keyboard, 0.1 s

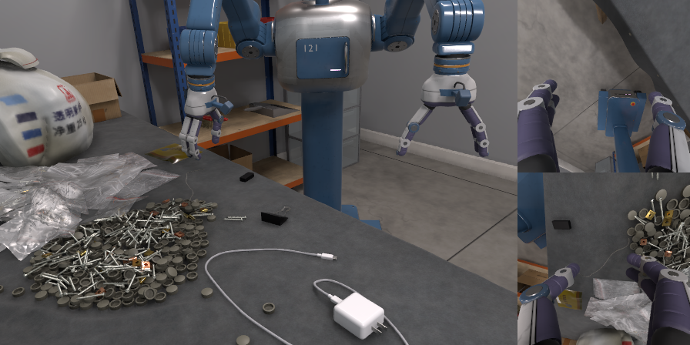R -152 319 925, -9 98 16, -52 9 -85, 67, tips 0 -44 146, 12 41 147, -12 41 147. L 340 296 752, 0 100 0, -99 0 13, 126, tips 0 75 145, 12 -74 147, -12 -74 147. Camera 450, -3 40 92, 100 7 0

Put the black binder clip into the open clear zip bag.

R> d13 f4 s14 k1 e9 j2 x4 thumb 0 4 0 index 0 -3 0 middle 0 -3 0
